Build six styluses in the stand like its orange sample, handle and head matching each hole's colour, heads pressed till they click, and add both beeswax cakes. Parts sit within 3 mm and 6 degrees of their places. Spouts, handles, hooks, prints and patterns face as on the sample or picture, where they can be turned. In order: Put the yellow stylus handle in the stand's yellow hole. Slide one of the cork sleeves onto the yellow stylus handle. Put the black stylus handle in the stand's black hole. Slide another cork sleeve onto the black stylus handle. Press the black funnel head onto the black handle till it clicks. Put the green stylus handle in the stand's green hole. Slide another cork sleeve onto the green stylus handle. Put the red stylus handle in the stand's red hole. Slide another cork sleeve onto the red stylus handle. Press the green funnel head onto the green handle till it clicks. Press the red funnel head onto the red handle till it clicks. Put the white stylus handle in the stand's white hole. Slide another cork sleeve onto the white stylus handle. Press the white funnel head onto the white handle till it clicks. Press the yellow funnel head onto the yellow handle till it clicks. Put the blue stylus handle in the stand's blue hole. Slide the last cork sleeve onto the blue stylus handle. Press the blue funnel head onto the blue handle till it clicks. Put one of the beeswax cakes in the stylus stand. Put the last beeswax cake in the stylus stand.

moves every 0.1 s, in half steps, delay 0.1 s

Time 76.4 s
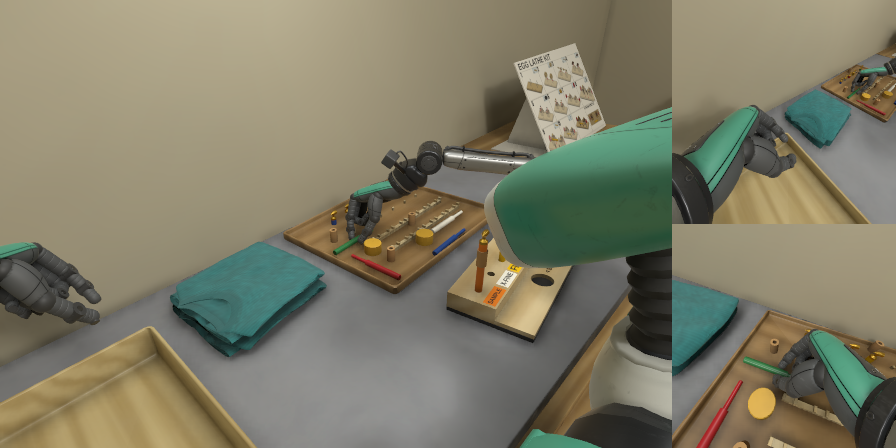C529 R502616451467588466428499569002t516534625i516559626m506543574r490540566l479539560e616584425 L420574348553582523539500408011t515472625i515435625m506456574r490460566l478461560e456576264

Rt499507499i501493499
Rt499506498i501495498
Rt499510496i501491496m501500497r500500497l500500498
R500504500
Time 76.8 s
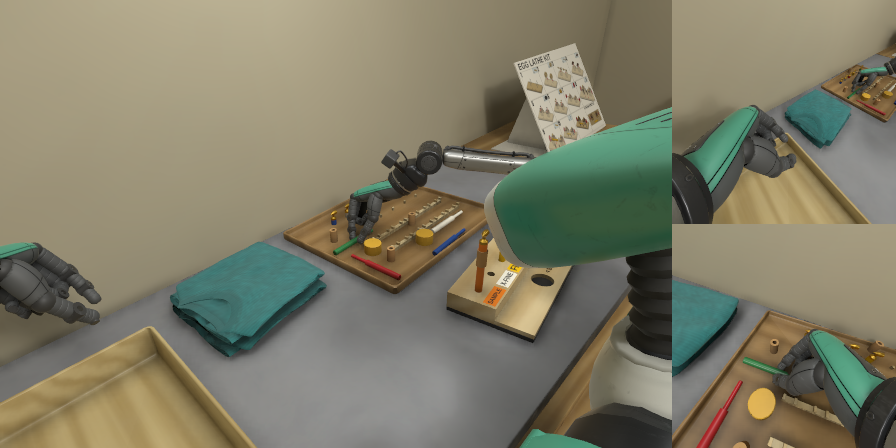C529 R502616451467588466428499569000t516535625i516557626m506543574r490540565l479539559e616584425 L420574348553582523539500408011t515472625i515435625m506456574r490460566l478461560e456576264

Rt500512496i502491497m500500497r500500497l501500497
Rm500500497r500500497l501501497
Rm500500497r500500497
hold
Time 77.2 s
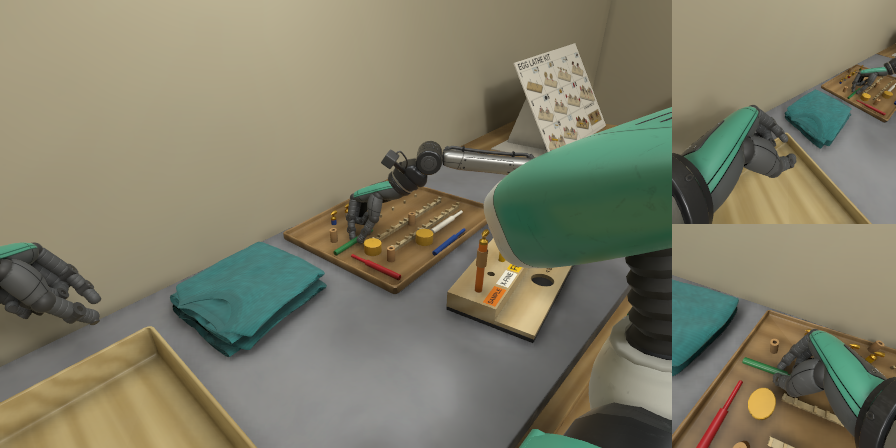C529 R502616451467588466428499569000t516536625i517557626m506543570r490540562l479540556e616584425 L420574348553582523539500408011t515472625i515435625m506456574r490460566l478461560e456576264

Rm500500497r500500497l500500498
hold
Rm500500497r500501497l500500498
R500500500
R500490500500498498500m500500497l500501498
